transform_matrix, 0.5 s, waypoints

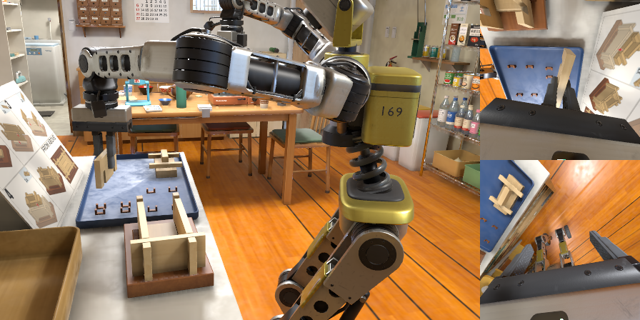R 374 -208 275, 0 0 -100, -14 -99 0, 110. L 524 286 129, 1 0 -100, 97 24 1, 11. Camera 63 1058 423, 20 -93 -31, -98 -22 2
right matrix: 0.990 -0.143 -0.001 0.374 -0.143 -0.990 0.002 -0.208 -0.001 -0.001 -1.000 0.275; gripper: 0.110
left matrix: -0.239 0.971 0.005 0.524 0.971 0.239 0.003 0.286 0.001 0.006 -1.000 0.129; gripper: 0.011

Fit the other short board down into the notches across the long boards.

right matrix: 0.990 -0.143 -0.001 0.374 -0.143 -0.990 0.001 -0.208 -0.001 -0.001 -1.000 0.274
left matrix: 0.344 0.939 0.006 0.468 0.939 -0.344 -0.002 0.309 0.000 0.006 -1.000 0.142; gripper: 0.000
